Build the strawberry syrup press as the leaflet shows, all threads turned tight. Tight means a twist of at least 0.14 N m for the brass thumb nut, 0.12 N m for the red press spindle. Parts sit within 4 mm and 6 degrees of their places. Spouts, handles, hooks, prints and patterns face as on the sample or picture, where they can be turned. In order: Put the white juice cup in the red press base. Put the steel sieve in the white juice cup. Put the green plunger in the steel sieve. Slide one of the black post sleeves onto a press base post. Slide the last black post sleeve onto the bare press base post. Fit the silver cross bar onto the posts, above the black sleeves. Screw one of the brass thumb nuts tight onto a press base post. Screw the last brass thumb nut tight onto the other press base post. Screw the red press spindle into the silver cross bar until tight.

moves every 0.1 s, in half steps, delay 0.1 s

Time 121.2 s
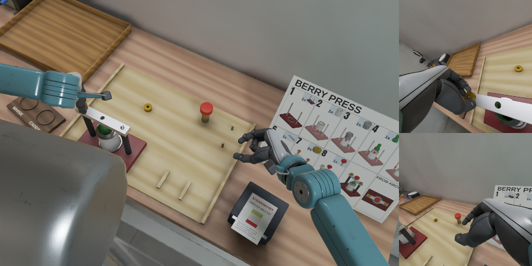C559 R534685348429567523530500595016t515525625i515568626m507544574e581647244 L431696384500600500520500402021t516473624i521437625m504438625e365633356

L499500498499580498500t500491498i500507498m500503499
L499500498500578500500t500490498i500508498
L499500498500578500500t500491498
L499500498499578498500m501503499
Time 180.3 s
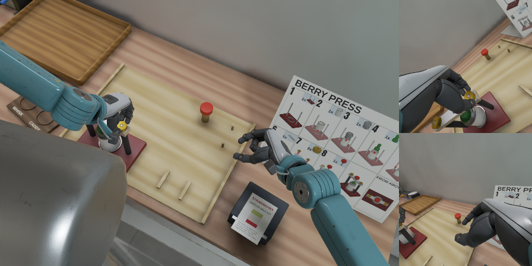C559 R534685348429566523530500595016t515525625i515568626m507544574e581647244 L459697369500600500451499413020t516471624i521435625m504436625e384619367

L502500499500588500500e439494474
L500500497499582498500
L500500497499570498500e475494487
L502498499499550498500
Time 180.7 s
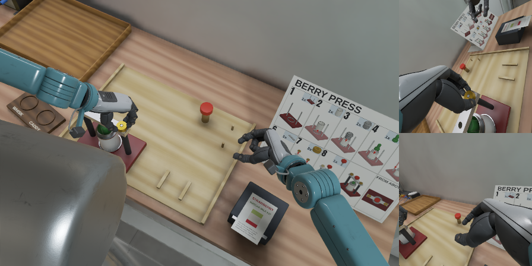C559 R534685348429567523530500595016t515525625i515568626m507544574e581647244 L459697369499600500408499461020t517470624i521435625m504436625e371616362

L502498499499526498500e495502497
hold
Lt497488496
hold
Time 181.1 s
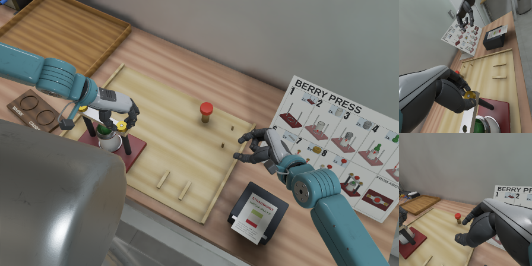C559 R534685348429567523530500595016t515525625i515568626m507544574e581647244 L459697369500600499404500471020t518471624i521435625m504437625e370617361

Lt497487496i500508498
Lt498481494i499512496m501505498
L503500498501502502500t498479493i499514496m501506498
L502500496501518502500
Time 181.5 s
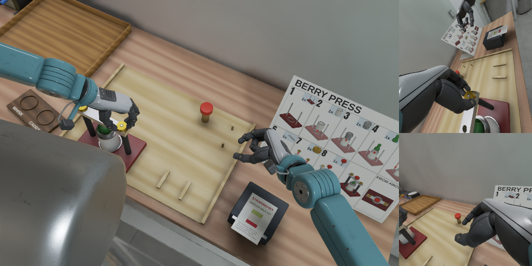C559 R534685348429567523530500595016t515525625i515568626m507544574e581647244 L459697369500600499404500471019t517470624i521435625m504437625e370617361

L500500497500538500500t498479493e504492502
L500500497500550500500e508498504
L502500499500554500500e505512503
L502498499500538500500
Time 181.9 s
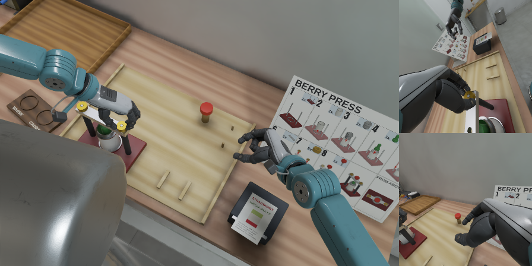C559 R533685348429567523530500595016t515525625i515568626m507544574e581647245 L459697369500600500400500497019t518470624i520435625m504437625e371616362

L500498497500518500500
Lt495479493
L502500496500502500500
hold
Lt493479493
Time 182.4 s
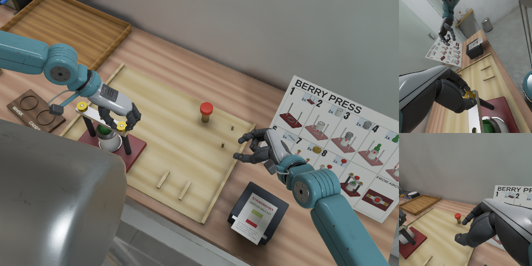C559 R534685348429567523530500595016t515525625i515568626m507544574e581647244 L459697369500600500400500509019t519470624i520435625m504437625e372617362

hold
hold
Lt496487496i500508498m500503499
Lt500498500i500501500m500501500
Lt500501500i500499500m500499500
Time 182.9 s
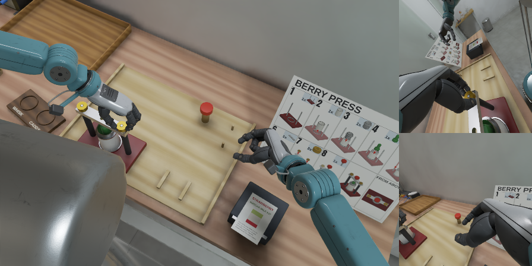C559 R534685348429567523530500595016t515525625i515568626m507544574e581647244 L459697369500600500400500509020t519471624i520435625m504437625e372617362

Lt500501500i500498500m500498500
Lt500501500i500498500m500498500
Lt500502500i500497500m500497500
Lt499505500i500495500m500494500
Lt497505499i501496500m500494500
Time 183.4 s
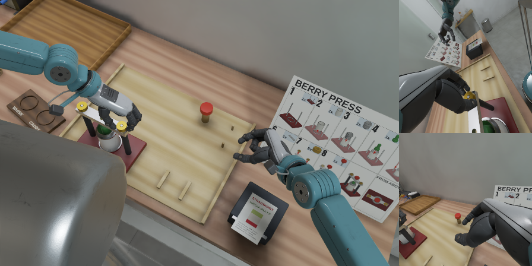C559 R534685348429567523530500595016t515525625i515568626m507544574e581647244 L459697369500600500400500510026t519474625i520432625m504434625e372617362

hold
Lt497501500
hold
hold
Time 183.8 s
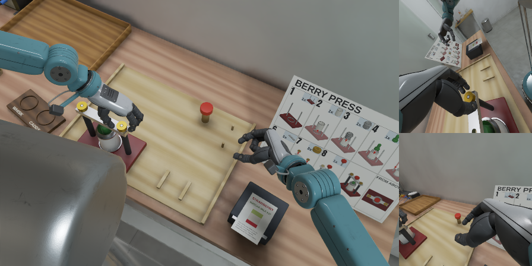C559 R534685348429567523530500595016t515525625i515568626m507544574e581647244 L459697369500600500400500510034t515478625i521429625m504429625e372617362

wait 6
L500480500
L501462502t500502500i500498500m500498500
L511452507500494500500t500508500i500492500m500492500
L524456514500488500500t500510500i500490500m500490500
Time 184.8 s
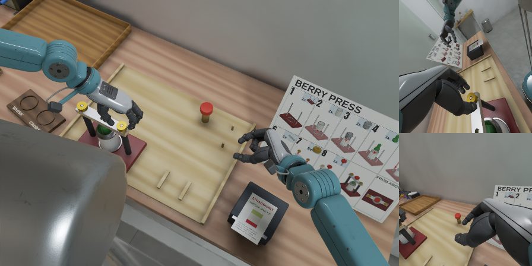C559 R534685348429567523530500595016t515525625i515568626m507544574e581647244 L459693369500600500400500510035t515478625i521428625m504428625e371616362

L547484527500478500500
L565516538500470500500e566494529
L575532543500464500500e577500531
L576534545500462500500e582512527
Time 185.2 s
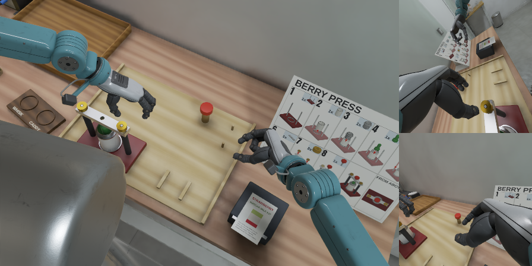C559 R534685348429567523530500595016t515525625i515568626m507544574e581647244 L468689374500600500400500495054t515487625i521419625m504419625e378614365

L577534546502462499500
L577536546502462499500
L577534546502462499500
L579534545502462499500
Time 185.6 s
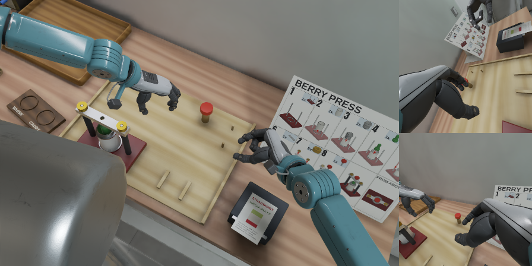C559 R534685348429567523530500595016t515525625i515568626m507544574e581647245 L484696383500600499405500468054t515488625i521419625m504418625e395618370

L579534545502462499500
L577534546500462500500e593534493
L573532544501464502500e593530486
L568530541503468500500e589532481
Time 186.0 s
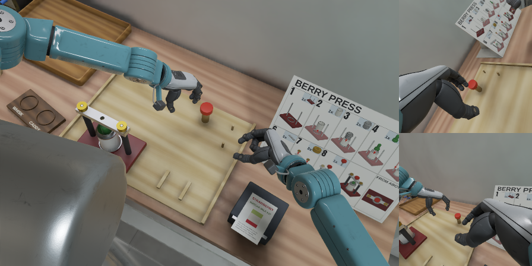C559 R534685348429567523530500595016t515525625i515568626m507544574e581647244 L500703393500600499417499444054t515488625i521419625m504418625e414626370

L558528536502472499500
L549524530502476499500
L536518523503482500500
L524512514503486500500
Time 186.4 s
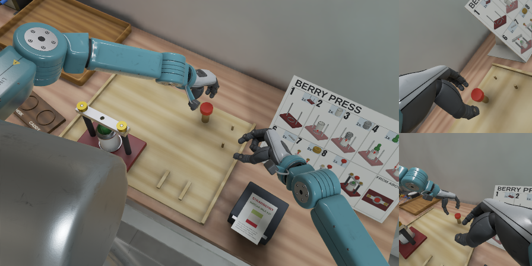C559 R534685348429567523530500595016t515525625i515568626m507544574e581647244 L513709400500600499431499428054t515488625i521419625m504418625e431632365

L515506509
L507504505500496500500
hold
hold
